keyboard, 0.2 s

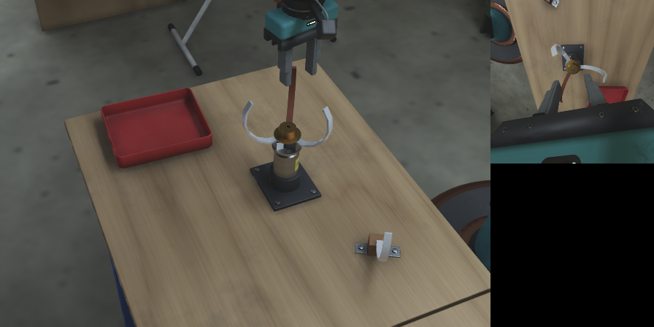R 86 700 930, 0 100 -1, -83 0 -56, 42. Camera 988, 0 70 71, 100 0 0

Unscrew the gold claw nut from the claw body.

> a7 f2 w14 e4
